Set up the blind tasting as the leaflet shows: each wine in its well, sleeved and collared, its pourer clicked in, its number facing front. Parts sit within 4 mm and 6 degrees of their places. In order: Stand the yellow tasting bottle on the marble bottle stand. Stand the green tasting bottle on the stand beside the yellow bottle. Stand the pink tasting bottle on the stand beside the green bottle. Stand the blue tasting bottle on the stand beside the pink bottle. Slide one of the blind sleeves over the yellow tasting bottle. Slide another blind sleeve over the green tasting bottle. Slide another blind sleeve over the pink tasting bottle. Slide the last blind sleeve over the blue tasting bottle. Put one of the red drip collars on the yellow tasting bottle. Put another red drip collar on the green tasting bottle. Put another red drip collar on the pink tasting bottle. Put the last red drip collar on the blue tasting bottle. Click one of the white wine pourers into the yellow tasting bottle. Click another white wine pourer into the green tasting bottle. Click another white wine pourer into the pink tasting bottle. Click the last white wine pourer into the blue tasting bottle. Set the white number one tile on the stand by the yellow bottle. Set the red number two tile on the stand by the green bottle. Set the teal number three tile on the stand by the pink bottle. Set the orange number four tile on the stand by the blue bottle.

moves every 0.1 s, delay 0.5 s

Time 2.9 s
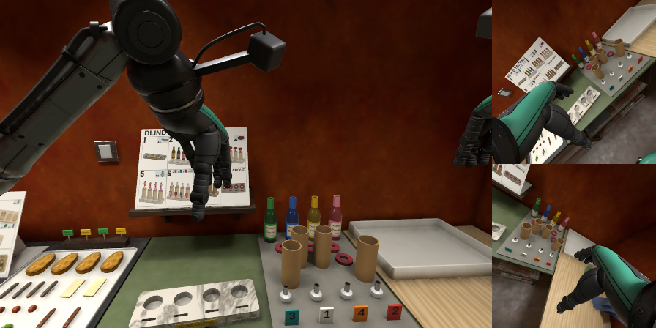C515 R588524334500600499518501598096t515488623i521606624m504606625r487607622l472604602e606495231 L489531333500600500481500402096t515512623i521394624m504394625r487393622l472396602e417535304 E511509

R500500500i502500500m501500500r500462496l502480507
Rm502500500r502437471l505448498
Ri502500500r502446450l507437471
Rr502473451l505458452
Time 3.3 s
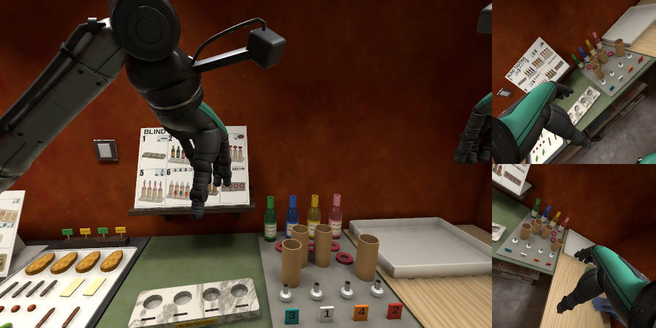C516 R588523334500600499518501598096t515488623i521606624m504606625r487607622l472604602e605495231 L489531333500600500481500402096t515512623i521394624m504394625r487393622l472396602e417535304 E511509

Rr501495472
Rl500500482
hold
Rr500500499l501500498 B501500502
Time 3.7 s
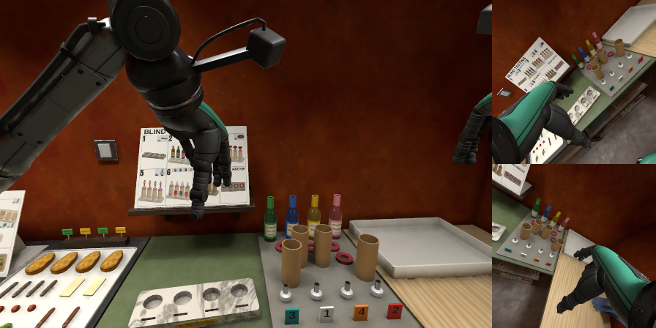C516 R588524334500600499518501598096t515488623i523605624m505606625r488553607l475566607e605495231 L489531333500600500481500402096t515512623i521394624m504394625r487393622l472396602e417535303 E511509

B505498507
B511497514
B516495521
B521494528
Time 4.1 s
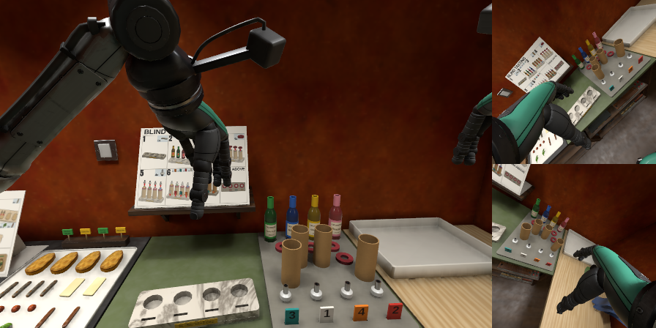C516 R588524334500600499518501598096t515488623i524605624m506606625r490540567l478538561e606495231 L489530333501600500481500402096t515512623i521394624m504394625r487393622l472396602e417535304 E511509

B527492534
B531491540
B534490545
B537490549
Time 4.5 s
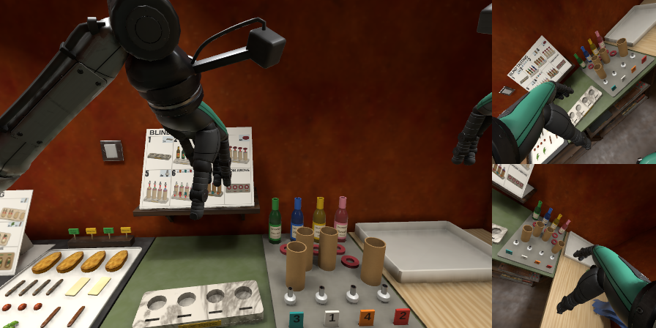C515 R588523334500600500518500598096t515488623i524605624m506606625r490540566l479539560e605495230 L489530333501600500481500402096t515512623i521394624m504394625r487393622l472396602e417535304 E511509

B540490552
B541489554
B542489555
B542489555
